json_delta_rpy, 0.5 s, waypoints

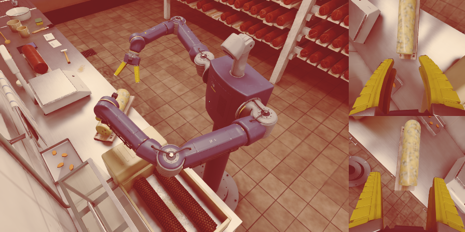R 444 -491 192, 51 33 -80, 76 -60 24, 110. L 636 -191 220, 2 -56 -83, -83 45 -32, 59. Camera 663 657 1102, -29 -60 -74, -90 43 0

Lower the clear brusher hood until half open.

{"right": {"position": {"x": -5.3, "y": -1.8, "z": 7.0}, "rotation": {"roll": 0.1, "pitch": 0.2, "yaw": 0.1}}, "left": {"position": {"x": 5.6, "y": 97.0, "z": 84.0}, "rotation": {"roll": 5.5, "pitch": -6.1, "yaw": 14.3}, "grip": 0.24}}
